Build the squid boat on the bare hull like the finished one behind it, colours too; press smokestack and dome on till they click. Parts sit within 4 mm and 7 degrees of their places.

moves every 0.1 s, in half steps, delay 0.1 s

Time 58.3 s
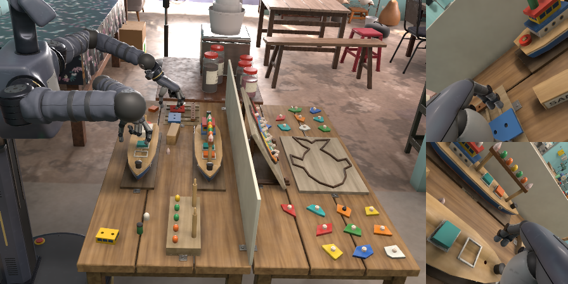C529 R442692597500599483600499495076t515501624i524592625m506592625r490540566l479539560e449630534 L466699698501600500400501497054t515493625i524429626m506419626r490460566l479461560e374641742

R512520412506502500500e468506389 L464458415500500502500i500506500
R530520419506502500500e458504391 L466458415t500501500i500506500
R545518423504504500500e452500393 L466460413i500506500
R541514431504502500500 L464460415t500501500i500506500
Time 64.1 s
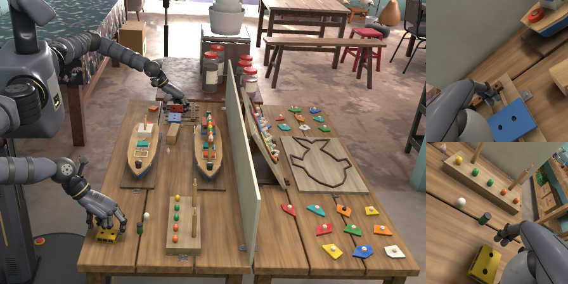C529 R435714507500600500599500487076t515501624i524592625m506592625r490540566l479539560e344641470 L472714713500600500400500497070t515496624i524411626m507411625r490460566l478461560e375644741

L498526498t500495500i500503500m500504500e508502498
L500522500t500494500i500504500m500505500e508500498
L500514500t500494500i500504500m500505500
L498508500t500495500i500504500m500505500
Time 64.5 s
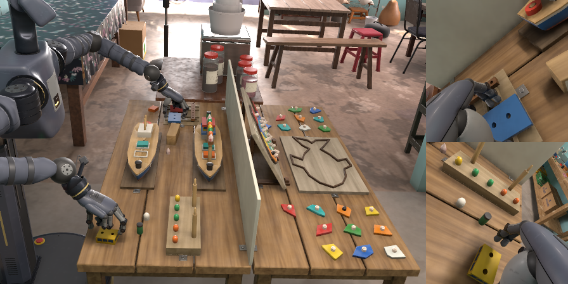C529 R435714507500600500599500487076t515501624i524592625m506592625r490540566l479539560e344641470 L472719713500600500400500496061t515491624i524415626m506416625r490460566l478461560e377645741

Lt500496500i500505500m500505500
Lt500501500m500501500
Lt500501500m500499500
Li500505500
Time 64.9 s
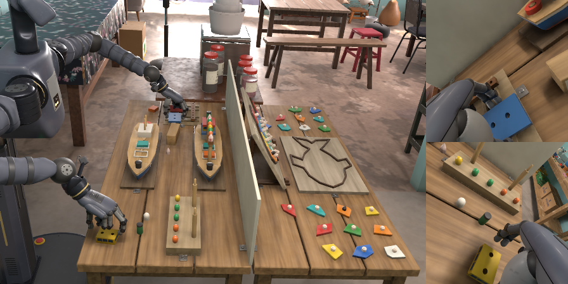C529 R435714507500600500599500487076t515501624i524592625m506592625r490540566l479539560e344641470 L472719713500600500400500496058t515490624i524417626m506418625r490460566l478461560e377645741

hold
Li500505500
Li500505500
Lt500504500i500495500m500496500
L498500502t500505500i499492500m500495500
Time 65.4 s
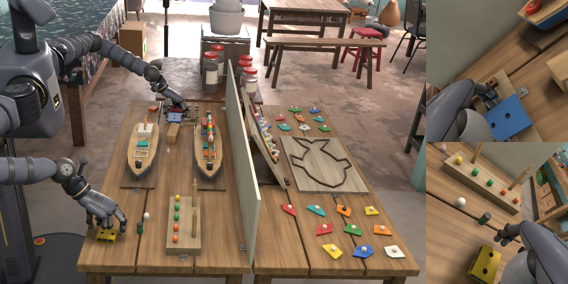C529 R435714507500600500599500487076t515501624i524592625m506592625r490540566l479539560e344641470 L472719713501600500400501496058t515490624i524419626m506417625r490460566l478461560e377645741

L498496504i499491499
L500496510t500502500
L500498514i501500500
L500502512i501502500
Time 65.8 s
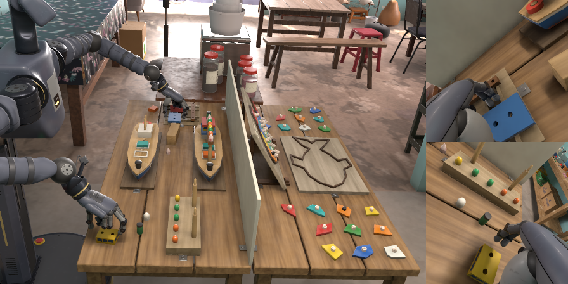C529 R435714507500600500599500487076t515501624i524592625m506592625r490540566l479539560e344641470 L472719715500600500400500496069t515495624i523410625m507412625r490460566l478461560e376645741

L500506506
Lt500499500i500501500
hold
Lt500495500i500506500m500504500
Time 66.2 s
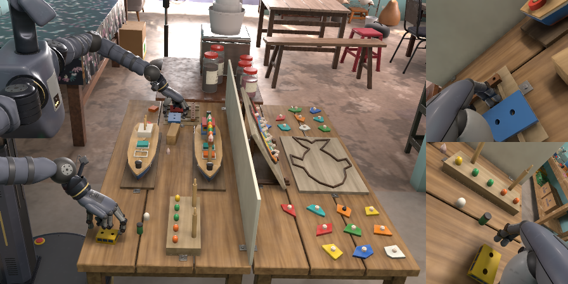C529 R435714507500600500599500487076t515501624i524592625m506592625r490540566l479539560e344641470 L472719716500600500400500496068t515495624i524412625m507412625r490460566l478461560e376645741

Lt500494500m500505500
L500502500i500506500m500505500
Lt500495500i500506500m500505500
Lt500501500m500505500
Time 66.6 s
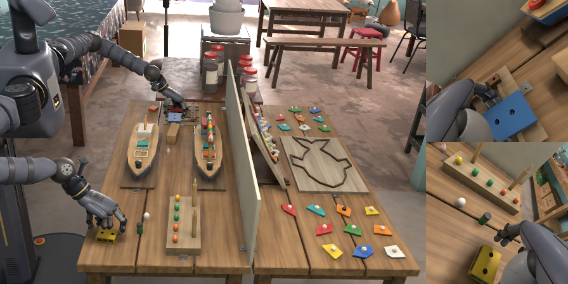C529 R435714507500600500599500487076t515501624i524592625m506592625r490540566l479539560e344641470 L472720715500600500400500496057t515490624i524418625m506417625r490460566l478461560e376645741

Lt500501500i499500500m500505500
Lt501491500i499503500m500503499r500500499l500500499
Lt501480498i499506499m500505498r500500497l501500497
Lt502473496i499511499m500508498
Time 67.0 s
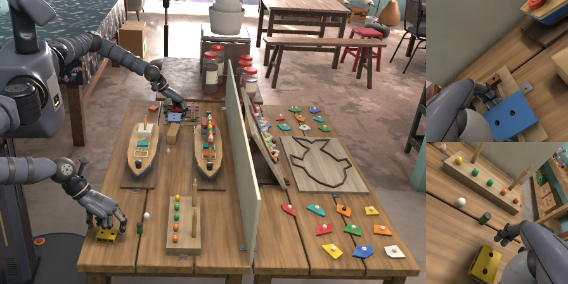C529 R435714507500600500599500487076t515501624i524592625m506592625r490540566l479539560e344641470 L472720716500600500400500496055t515490624i523420625m507420625r490460566l478461559e376645741

Lt501476496m499510498r500500497l501499497
Lt502476496i499514498m499512497r500500497l501500498
Lr500500497l500500498
Lr500500497l500500498
hold
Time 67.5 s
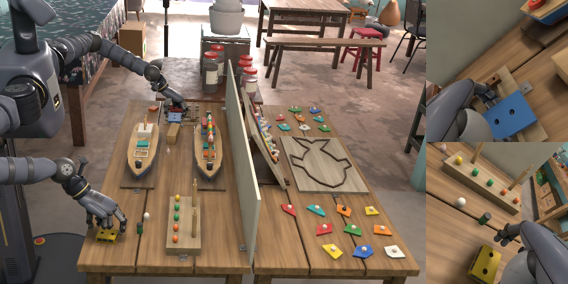C529 R435714507500600500599500487076t515501624i524592625m506592625r490540566l479539560e344641470 L472720715500600500400500496053t515487624i523420625m506420625r490460561l479460555e376645741

Lm500512498r500499497l500499498
hold
hold
L500490500t501476496r499499498l500499498
L500478500
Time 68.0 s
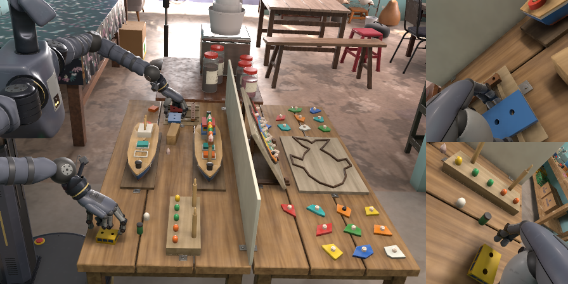C529 R435714507500600500599500487076t515501624i524592625m506592625r490540566l479539560e344641470 L472720716500600500400500496053t515488624i523420625m506420625r491459558l479459553e376645741

L498458498
L496442492r500498499
L489436472
L479438450
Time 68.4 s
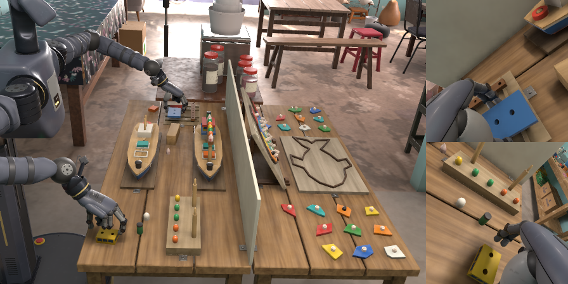C529 R435714507500600500599500487076t515501624i524592625m506592625r490540566l479539560e344641470 L471711715500600500400500496053t515488624i524420625m506420625r490458556l478459551e374643741

L473446433
L466454419
L466458415
L466460415e518490498
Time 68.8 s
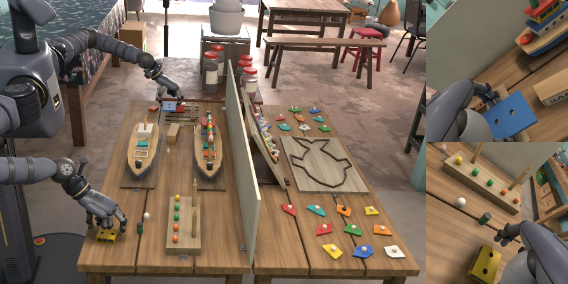C529 R435714507500600500599500487076t515501624i524592625m506592625r490540566l479539560e344641470 L466699701500600500400500496053t515488624i524420625m506420625r490457556l478459551e373641742

L466460415e526490496
L466458415e534490493
L464458413e544490489
L466458415e552488483
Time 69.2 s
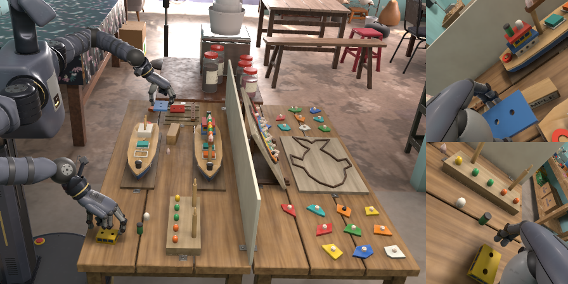C529 R435714507500600500599500487076t515501624i524592625m506592625r490540566l479539560e344641470 L458690682500600500400500496053t515488624i524420625m506420625r490457556l478459551e378639741

L466458415500502500500e558486477
L466460417e564482475
L469470423
L475484432
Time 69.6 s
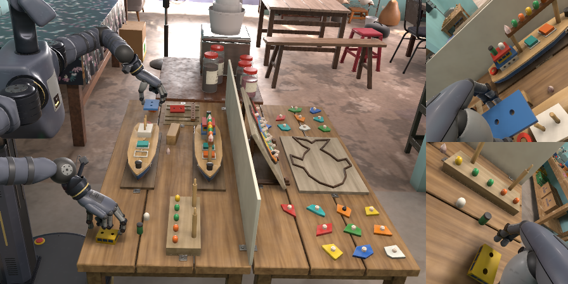C529 R435714507500600500599500487076t515501624i524592625m506592625r490540566l479539560e344641470 L451681663501600500400501497053t515488624i524420625m506420625r490457556l478459551e391636736

L487514458
L498540482
L498540496
L494526500498500500500
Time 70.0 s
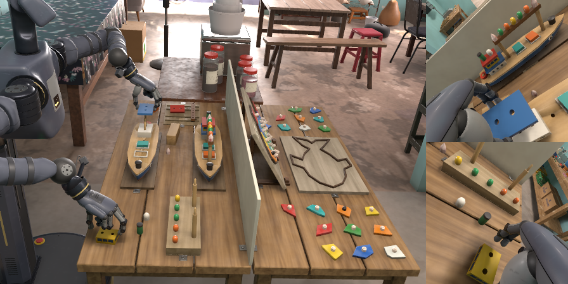C529 R435714507500600500599500487076t515501624i524592625m506592625r490540566l479539560e344641470 L447683653500600501400500497053t515488624i524420625m506420625r490457556l478459551e401637731

L496512500
L498504500
hold
hold
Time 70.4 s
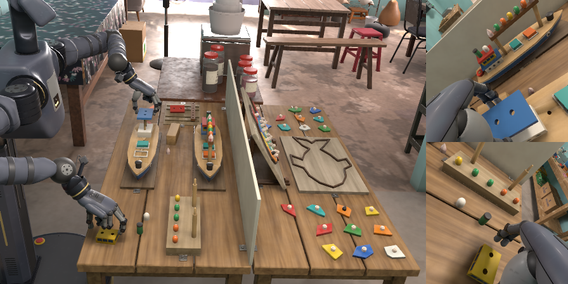C529 R435714507500600500599500487076t515501624i524592625m506592625r490540566l479539560e344641470 L447687653500600500400500497053t515488624i524420625m506420625r490457556l478459551e400639731

hold
L500504502
L500508502
L500510500
L500510500
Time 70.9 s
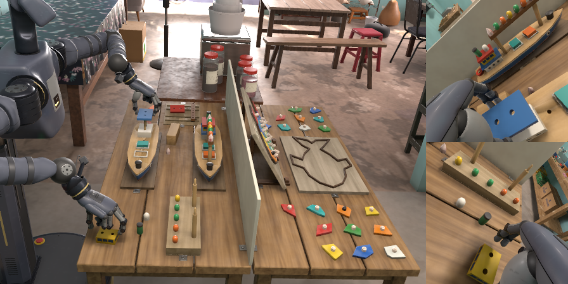C529 R435714507500600500599500487076t515501624i524592625m506592625r490540566l479539560e344641470 L447688653500600500400500497053t515488624i524420625m506420625r490457556l478459551e400640731

L500510500
L500510500
L500510500
L500510500
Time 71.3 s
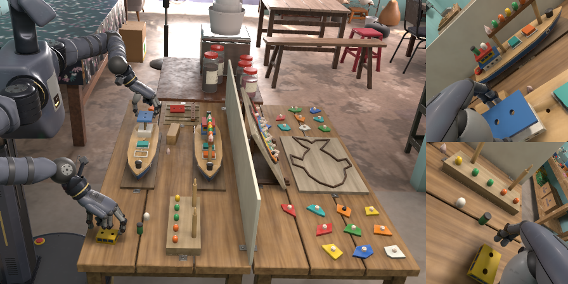C529 R435714507500600500599500487076t515501624i524592625m506592625r490540566l479539560e344641470 L447690653500600500400500497053t515488624i524420625m506420625r490457556l478459551e400641731

hold
hold
hold
L500506500
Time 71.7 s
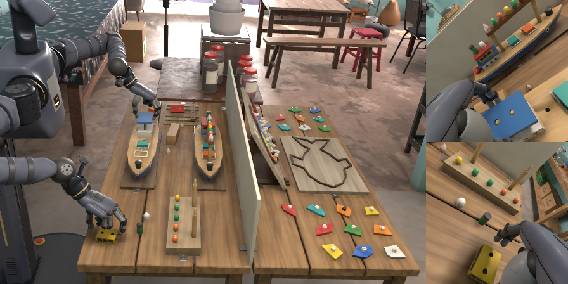C529 R435714507500600500599500487076t515501624i524592625m506592625r490540566l479539560e344641470 L447691653500600500400500497053t515488624i524420625m506420625r490457556l478459551e400641731

L500514500
L500524500e500506500
L500532500e500508500
L500534500
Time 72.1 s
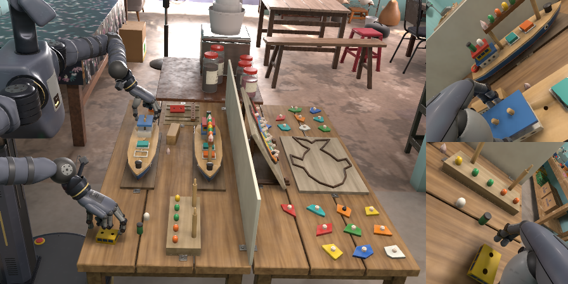C529 R435714507500600500599500487076t515501624i524592625m506592625r490540566l479539560e344641470 L447695653500600500400500497053t515488624i524420625m506420625r490457556l478459551e400642731

L500530500
L500522500
L500512498
L500506500
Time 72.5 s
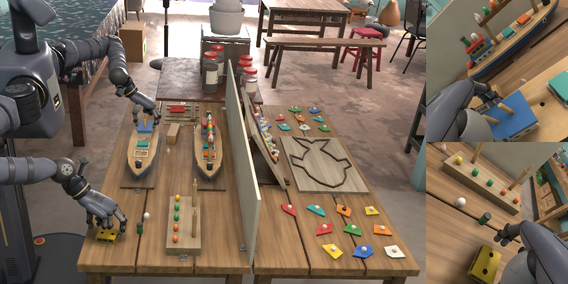C529 R435714507500600500599500487076t515501624i524592625m506592625r490540566l479539560e344641470 L447701653500600500400500497053t515488624i524420625m506420625r490457556l478459551e400645731

L500502500t503475496i499513499
hold
hold
R502506500t500503500i500498500m500499500 Lt501487499i499507499m500506499
R504514500t500511501i500494501m500495500r500500499l500500499 L500500500t499500500i500500499m500501500
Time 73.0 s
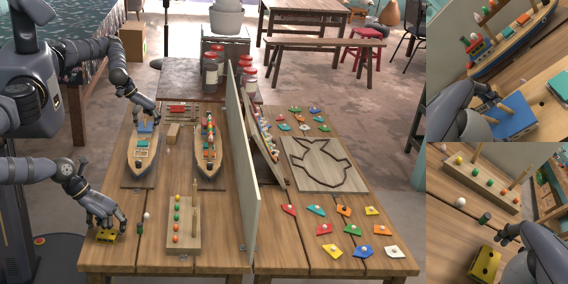C529 R435714507500600500599500487076t515501624i524592625m506592625r490540566l479539560e344641470 L447701653500600500400500497053t515488624i524420625m506420625r490457556l478459551e400646731

R504522500t500504500i500498500m500499500r499500500l500501500 Lt500501500i500498500m500499500
R504526502t500510500i499495500m500495500r500500498l500501498 L500498500t500502500i500497500m500497500
R502524502t499501500i500498500r500500501l500500501e514508498 L500490500t500503500i500496500m500496500
R500518500t499504500i500495500m500495500e504506498 L500478500t500506500i500494500m500494500r500501502l500501501
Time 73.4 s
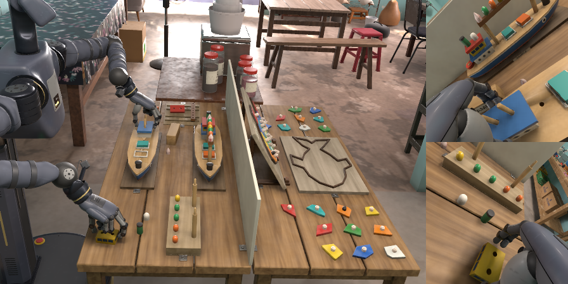C529 R436718507500600500599500487065t516509625i524588625m506589625r490540565l479540559e347642469 L447701653500600500400500497057t514490624i523418625m506418625r490457556l478459551e400646731

Rt500503500i500496500m500495500e504502500 L502456500t501504500r500504503l501503503
Ri500496500m500495500 L504436502t501498500i500501500m500501500r500501505l501502505
Rt500499500i500499500m500495500 L504432514500496500500r500501504
Rt500503500i500498500m500498500l501500499 L503442530500490500500r500499505
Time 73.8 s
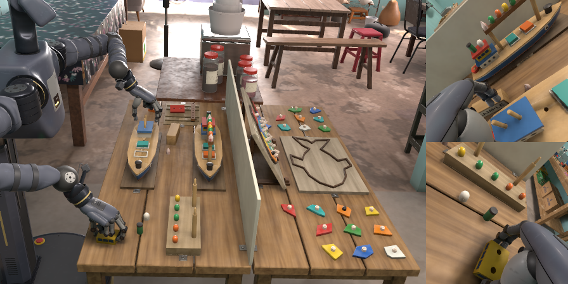C529 R436721507500600500599500487056t515512625i524583626m506583625r490540566l478539560e348643469 L447692653500600500400500497066t515494624i523413625m507413626r490460559l479461554e400641731

Rt501513499i500494500m500495499r500500498l501500498 L501476558500478500500l500499503
Rt501523496i499490499m500492498r500500497l501500497 L500512584500470500500r500500503
Rt501524496i499489499m500490498r500500497 L494530596500464500500r500500502l500500502e427504535
Rt501524495i499487498m500488497r500500497l501500497 L490532600500462500500
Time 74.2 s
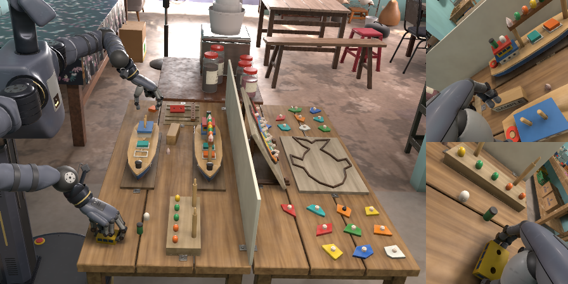C529 R436721507500600501599500487053t515514625i524582626m506582625r490540564l479539558e348643469 L448686665501600500402501482060t515491624i523416625m506416626r490459564l479460558e391639736

R500490500m500487497r500500497 L492532598500462500500r500501501l500500501
R500476500r500500497l500500498 L496532598500464500500r500501501l500500501
R506456498r500500497l500500498 L498532600500464500500
R512440500500498502500e492494502 L498532600502462500500
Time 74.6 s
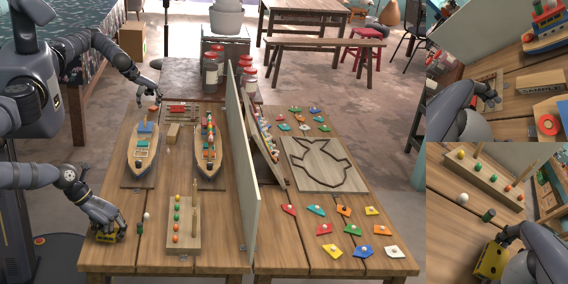C529 R436717507500600501599500487052t515514624i524581625m507582625r490540560l479539555e347641470 L446694690501600499412500452060t515491624i523416625m506416626r490460566l478460559e371640742

R524444520500486502500t502524496r500501497l500501498e516498496 L498532600502462500500
R537456543500474500500 L498532598500462500500
R543468567500468500500 L500532598500464502500
R544476583500466500500r499501499l500501499 L500532600500464500500
